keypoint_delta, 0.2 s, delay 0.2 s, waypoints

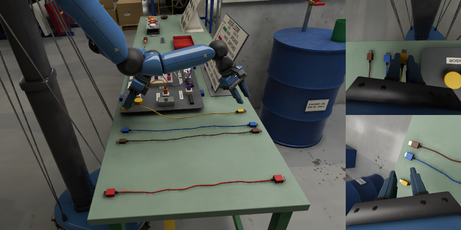R 262 510 855, 50 86 -9, -75 37 -55, 32. L -218 548 890, -54 80 -24, 4 31 95, 18. Base. Camera 634, -2 56 83, 100 4 0

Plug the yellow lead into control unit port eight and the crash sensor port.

R486486509514487512532485493 L498455529541511457530515497 B500500500
